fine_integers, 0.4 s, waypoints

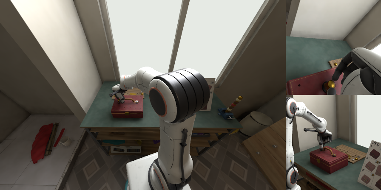R 629 150 122, 2 1 -100, 93 37 3, 11, tips 24 43 154, 26 87 157, 9 63 99, -14 59 88, -31 58 79. Base. Camera 21 132 708, 70 -22 -67, -30 -95 0
62938,14958,12173,17512,25945,361,1141,2426,4259,15393,2565,8729,15675,895,6331,9899,-1389,5861,8819,-3089,5800,7904,0,0,0

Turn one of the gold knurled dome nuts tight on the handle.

62951,14960,12194,17505,25941,361,204,749,4967,15407,4053,8052,15699,892,6331,9853,-1396,5860,8792,-3032,5805,7859,-9,11,1
